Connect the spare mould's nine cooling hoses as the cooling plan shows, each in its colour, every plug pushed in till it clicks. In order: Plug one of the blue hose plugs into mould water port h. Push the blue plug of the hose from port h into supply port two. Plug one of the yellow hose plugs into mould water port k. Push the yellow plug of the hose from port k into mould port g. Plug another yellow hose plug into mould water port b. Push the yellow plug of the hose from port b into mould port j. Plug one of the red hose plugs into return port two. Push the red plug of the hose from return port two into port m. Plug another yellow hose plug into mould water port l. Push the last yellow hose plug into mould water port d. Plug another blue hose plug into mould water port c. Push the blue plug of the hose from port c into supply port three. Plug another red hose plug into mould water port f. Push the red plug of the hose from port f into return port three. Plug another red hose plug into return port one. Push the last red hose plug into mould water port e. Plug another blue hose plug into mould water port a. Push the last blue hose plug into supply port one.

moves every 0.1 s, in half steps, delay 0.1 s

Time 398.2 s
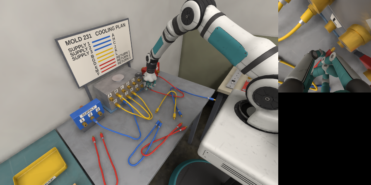C539 R507657453484599498574513566015t500492646i485504619m511517651r494518649l521507591e554525390

R496500499508524506500
R498498499505518505500
hold
R500498500
hold
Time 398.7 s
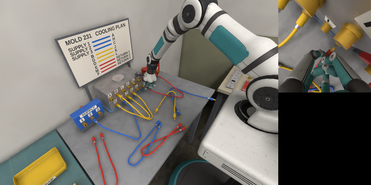C539 R506657453481598504581513558015t500492646i485504619m511517651r494518649l521507591e554523389

hold
hold
R497496503495506497500
R491496506492512494500
R488498509
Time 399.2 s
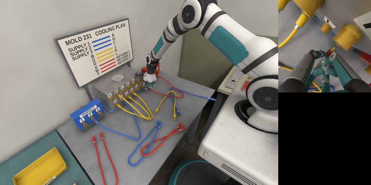C539 R506657454482598503582513556015t500493645i485504619m511517651r495519649l521507591e554524389

R490498509
R492496508502500501500
R493498506503500503500
hold
hold
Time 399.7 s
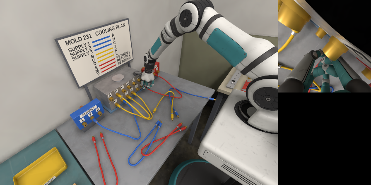C539 R503657456483599502584513553015t500493645i485504619m511517651r494518649l521507591e553527390

hold
hold
R499496502
hold
R497498505503500503500
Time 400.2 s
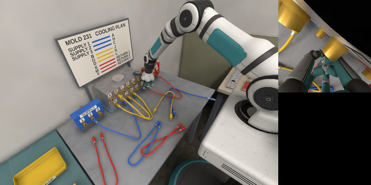C539 R503657456483599502584513553015t500493645i485504619m511517651r494519649l521507591e553527390

R496498507508500508500
R492496510511502512500
R491494513508502508500
R488492517505500505500
R485490522
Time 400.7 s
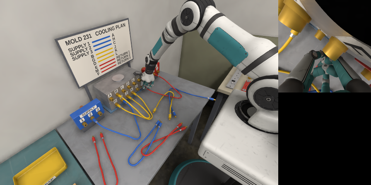C539 R502657457478597507583515553016t500494645i485504619m510518651r494520650l521507591e553525389

R485490524
hold
R492492516
hold
hold
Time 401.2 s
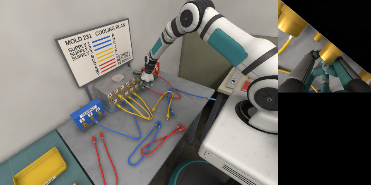C539 R501657458478597506583515554016t500494645i485504619m509518651r492519650l521507591e553527390

R498494509
R504496501
R508498498
R509498496
hold
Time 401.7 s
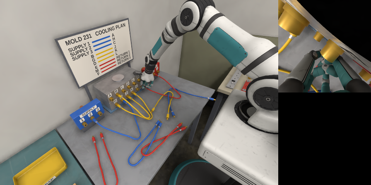C539 R501657457477597508583515554015t500494645i485504619m511518651r494519649l521507591e553525390

hold
Rt500502496m501498498r494495498
Rt500486503m507504500r485499500
Rt500486502m508504500
Rt500486502m508504500r485499499
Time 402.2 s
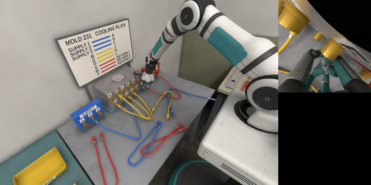C539 R501657457477597508583515554019t500490645i485504619m513518651r491519649l521507591e554525389

Rt500488500m503504499r491501498
Rt500498499m498501498r501499497
Rt500503498m495498497r505498498
Rt500505499m495496496r506498499
Rt500502500r505498499
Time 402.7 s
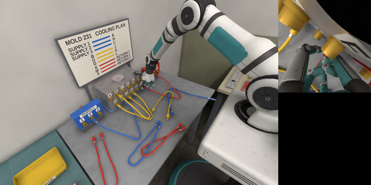C539 R502657457477597508583515554036t500477646i485504619m517522649r482520647l521507591e554525389

Rt500499501
Rm499499500
R501498498
R503494497
R514472488
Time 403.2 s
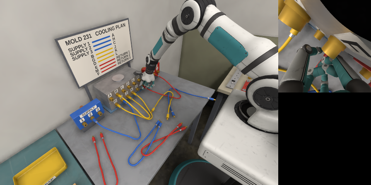C539 R502657457477597508583515554031t500478646i485504619m513518647r486520647l521507591e554524389

R525452475500494500500
R525462452501464498500
R519488436502434493500r500499500
R511502435502418493500
R507502445503414495500
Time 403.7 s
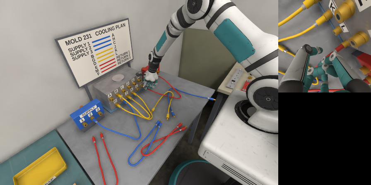C539 R507650446478597502560512579029t500478646i485504619m513518647r487519646l521507591e557515385

R508502451505414495500
R509500452505414497500
R507500453505412497500
R507500453508412498500
R508500451506414500500
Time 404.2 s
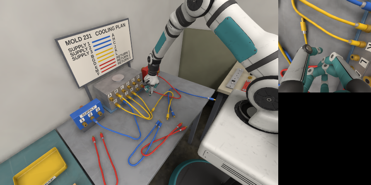C539 R509651433484598492491507599029t500478646i485504619m513518647r487518647l521507591e555513382

R510500448506414500500
R509502444506414500500
R509502438507420502500
R509502438505444503500
R509500446502470501500
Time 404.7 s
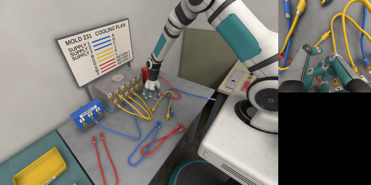C539 R511652417491599489419499559029t500478646i485504619m513518647r487518647l521507591e553508376

R506500468500486500500
hold
hold
hold
R505518495
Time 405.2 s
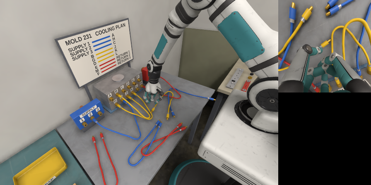C539 R512652411492599488414499550029t500478646i485504619m513518647r487518647l521507591e553506373

R510538489500502500500
R510548489
R506548490
R502540493
R501528496
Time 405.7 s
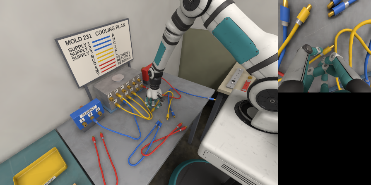C539 R513663409493599488414500551029t500478646i485504619m513518647r487518647l521507591e550512377

R501514498
hold
hold
Rt500510500m495494500r505494500
hold
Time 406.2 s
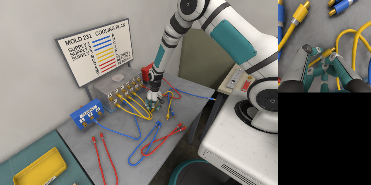C539 R513666408492599489414499551028t500478646i485504619m513518647r487518646l521507591e548514378

Rm495494500r504495500
Rt500505500m496494499r502497500
Rt500507499m496493499
Rt500511496m496492498r502497499
Rt500516491m495490496r503496499
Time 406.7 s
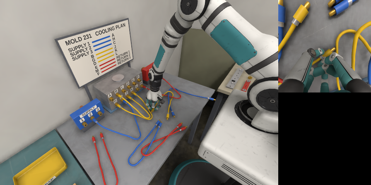C539 R513666408492599488414499551016t500486649i485504619m509514649r491513647l521507591e548514378

Rt500514492m494486493
Rt500510494m494484492
Rt500507495m494484491
hold
hold
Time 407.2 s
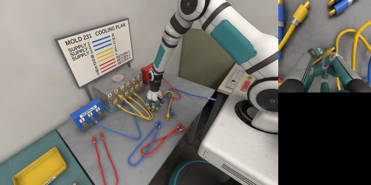C539 R513666409492599489414499551014t500486648i485504619m510513649r492512648l521507591e548514378

Rt500517491m494493496r506491496
Rt500526484m490487491r509487491
hold
Rt500524484m490485490
Rt500523485m491484490
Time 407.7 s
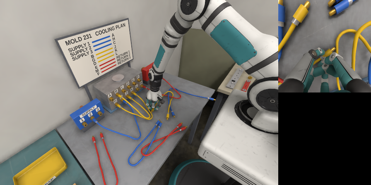C539 R513666408492599489414499551013t500488648i485504619m509514649r492512647l521507591e548514378

R501500498r508486491
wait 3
R502490500
R503478503
R501460512500502500500
R499450521500508500500
R497456528500528498500
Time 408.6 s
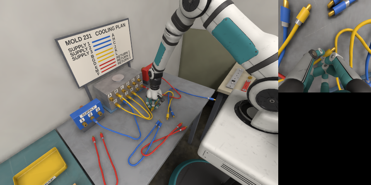C539 R513662409492599488414499552013t500488648i485504619m509514649r493513648l521507591e550511376

R495468528497546497500
R493478529497554497500
R492484527497556497500
R496488524497556497500
R496490524497556497500
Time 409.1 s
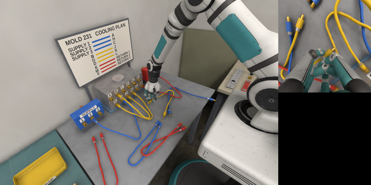C539 R511654417491599490442503581014t500489648i485504619m510515650r493514648l521507591e553509376

R495492522497556497500
R495492522497554497500
R494494524498554499500
R496496524498556499500
R495496522496556499500
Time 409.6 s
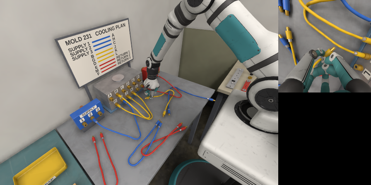C539 R509652423489599492486506599014t500489647i485504619m510514650r494515648l521507591e553510377

R493496522496556499500
R494498524496556501500
R494498526496556501500
R494498526496556501500
R491500531498554500500
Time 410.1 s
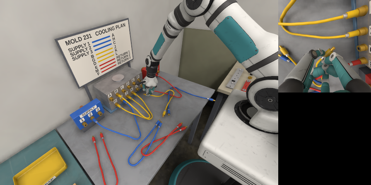C539 R506652430486599495543511590014t500490647i485504619m511514650r494515648l521507591e553512379

R483506539498546500500
R475514548498536500500
R472520544498520500500
R473522533
R484514518
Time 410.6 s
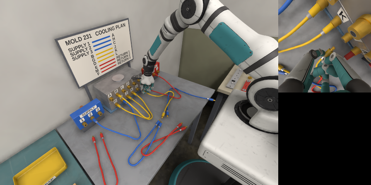C539 R500655441484599498573513567014t500490647i485504619m511515650r495515648l521507591e551520384

hold
hold
R501496498
hold
R502498500500502500500
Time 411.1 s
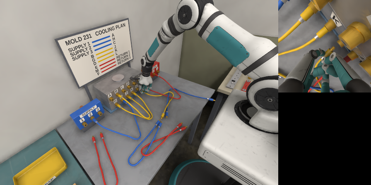C539 R498657444484599498573513567014t500490647i485504619m511514650r495515648l521507591e550523385

R502498500
hold
hold
R496496499497514497500
R492496500495526495500
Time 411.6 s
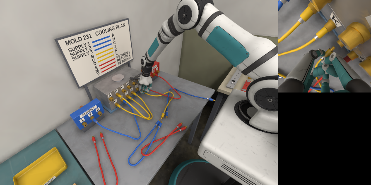C539 R498657444484599498574513566014t500490647i485504619m511515650r495516648l521507591e550523385

R494496501497520497500
hold
hold
hold
hold
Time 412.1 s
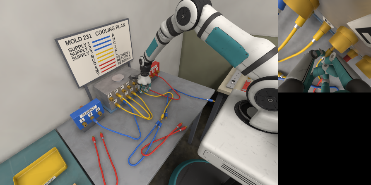C539 R497656444486599498582512556014t500490647i485504619m512515650r495516648l521507591e548524385

R497498503495506497500
R493498506492510494500
R490498509495506495500
R490498511
R494498508503500503500
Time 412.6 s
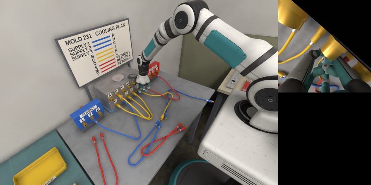C539 R495656446489599495584512552014t500490647i485504619m512515650r496516648l521507591e547527386

R497498505508500506500
R497496505
hold
R499496502500502502500
R499496502
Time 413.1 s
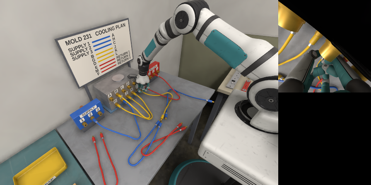C539 R494657446487599498584512553014t500491647i485504619m511515650r495517648l521507591e547527386

hold
R499498502502500501500
R495498505508500508500
R492496510512500516500
R491492515511500512500
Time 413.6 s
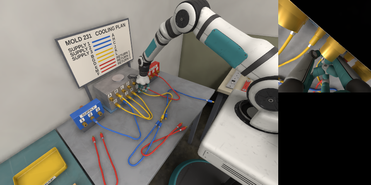C539 R494657446485599500584513553014t500491646i485504619m511515650r495517648l521507591e548526386

R490492517
R484492520
R483490523
R484490520503502503500
hold
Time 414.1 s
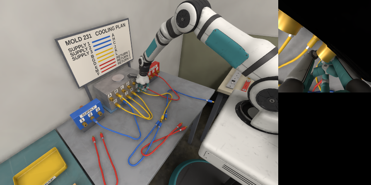C539 R492656449481598503583515554014t500491646i485504619m509516650r493518649l521507591e548526386

hold
R498494507
R504496499
R507498496
R509498494m490482489
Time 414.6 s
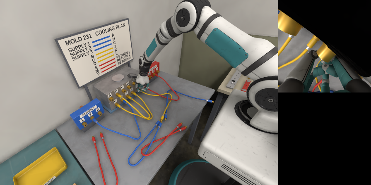C539 R492656448480598504583515554014t500491646i485504619m510516650r494517648l521507591e548525386

R509498494
hold
hold
Rt500506494m501499498r498502500
Rt500486502m505506500r493504500
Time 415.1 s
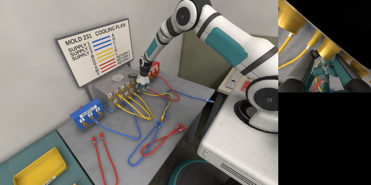C539 R493656448479598505583515554014t500490646i485504619m511515650r495517648l521507591e548524385

Rm505506500r491503500
Rt500487503m505506500r489502500
Rt500487501m502504499r494500500
Rt500495499m499499497r499499499
Rt500502497m497497497r501498499
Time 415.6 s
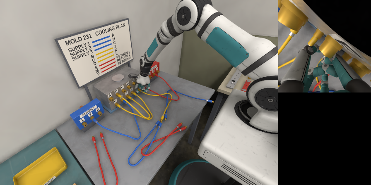C539 R493656448479598505583515553036t500473649i485504619m516522649r486520648l521507591e549523385

Rt500505498
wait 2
Rt500501500
hold
R503494497
R513472493
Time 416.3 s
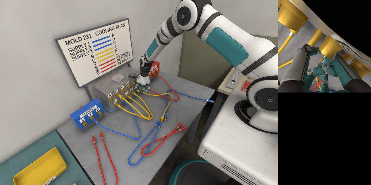C539 R493656447479598504583515553030t500478646i485504619m513519646r487520647l521507591e549524385

R524452482500494500500
R538464453501472498500
R544490429503446497500
R542502428503430497500
R535502436503424495500
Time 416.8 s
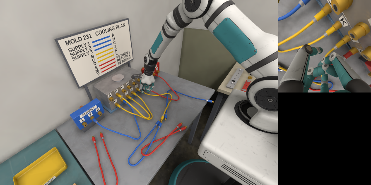C539 R501650436480598501565513575029t500478646i485504619m513519646r487519647l521507591e553513380

R533502440503422495500
R531502443505420497500
R530500445506420499500
R530500445504420499500
R530502445504420501500
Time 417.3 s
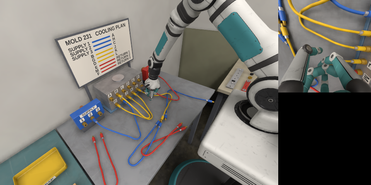C539 R510651420486599493497507600029t500478646i485504619m513519646r487519647l521507591e555507376

R530502445506420500500
R531502441506420500500
R532502438505422503500
R537502433503426503500
R539500433503432503500
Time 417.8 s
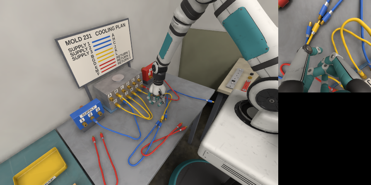C539 R518652404491599489429501571029t500478646i485504619m513519646r487519647l521507591e556502371

R534500438503454503500
R527502450500478502500
R516500473
R506500492
hold
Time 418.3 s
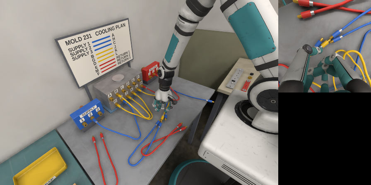C539 R525652391492599488412499547029t500478646i485504619m513519646r487519647l521507591e557498366

hold
R502512491511502493500
R502526485521504486500
R499520486518502489500
R497506495
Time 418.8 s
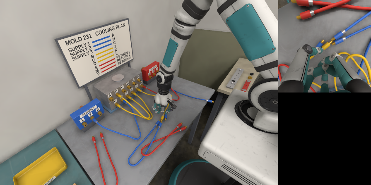C539 R525656390499600497413500549029t500478646i485504619m513519646r487519647l521507591e554499364

hold
hold
hold
hold
R499512494491494506500
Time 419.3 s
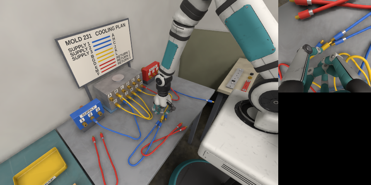C539 R525656389499600499413500549029t500478646i485504619m513519646r487519647l521507591e552499363

R493524489482488511500
R491526490484488510500
R494526491489494507500
R499518494
R500506498
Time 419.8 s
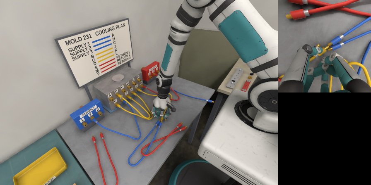C539 R522663387493599487410499543029t500478646i485504619m513519646r487519647l521507591e550504369

hold
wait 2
R504500499
R507504496
R509506496
R509506496
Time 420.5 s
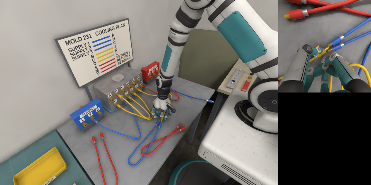C539 R523664386493599488410499543029t500478646i485504619m513519646r487519647l521507591e550505370

R509506496
R510506500
R510506506
R508504508500498500500
R507502511
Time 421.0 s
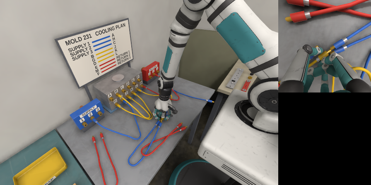C539 R525666386493599487410499543029t500478646i485504619m513519646r487519647l521507591e550506371

R505500511t500501500
R504500509t500501499
R506500509t500502499r498500500
Rr497500501
Rr496500501
